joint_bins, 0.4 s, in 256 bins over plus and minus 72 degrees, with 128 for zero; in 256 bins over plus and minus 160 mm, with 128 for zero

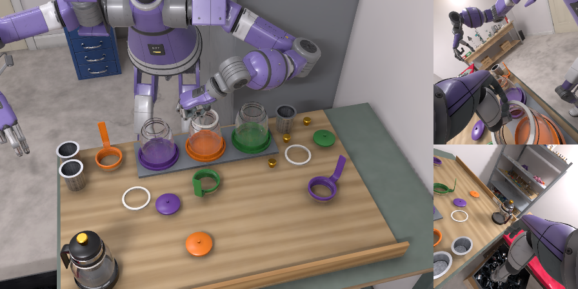R joints 101 69 -52 100 92 -75 -6, 531 -300 252, 0 1 -100, 82 57 1, 85, tips 16 -3 124, 24 97 126, 6 97 125, -10 40 66. L joints 60 65 -28 134 101 -70 -31, 347 136 156, 0 -12 -99, -9 99 -12, 0, tips 17 -36 106, 20 -53 108, 7 -44 64, -10 -41 57. Torso joints 399. Base. Camera 1328 247 1125, -67 -2 -74, -3 100 0

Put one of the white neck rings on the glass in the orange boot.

128 128 128 128 128 128 128 227 128 128 128 128 128 128 128 128 128 128 128 128 127 128 128 128 128 128 128 0 128 128 128 128 128 129 128 127 128 128 127 128 128 128 128 128
